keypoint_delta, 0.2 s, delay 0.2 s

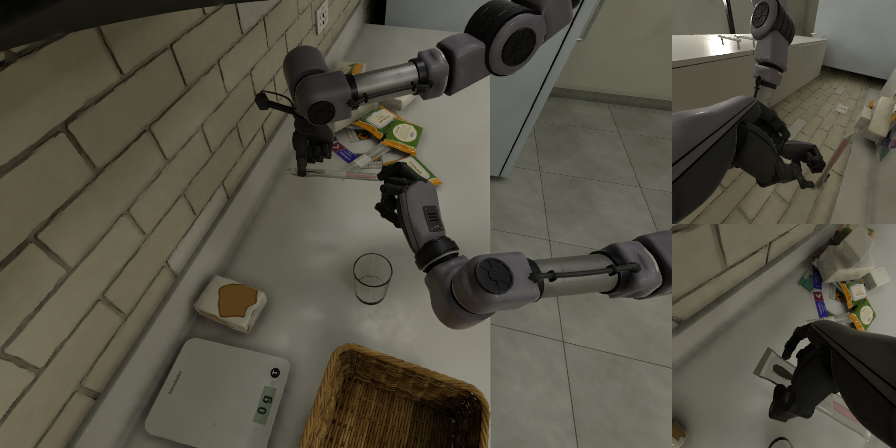R -76 503 549, -9 87 -48, 9 48 87, 22, tips 15 20 109, 23 72 109, 5 44 66, -12 42 59, -28 39 53. L 79 429 421, -62 36 70, -18 80 -57, 39, tips 15 -20 125, 23 -74 125, 5 -73 125, -11 -40 66, -27 -37 60. Base. Camera 1587, -1 77 63, 100 2 0

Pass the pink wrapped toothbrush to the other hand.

R489472471478487494485479462t501504499i500497500m500500500r500500500l500500500 L500500500500496503499503497t500500500i500501500m500500500r500500500l500500500 B500500500
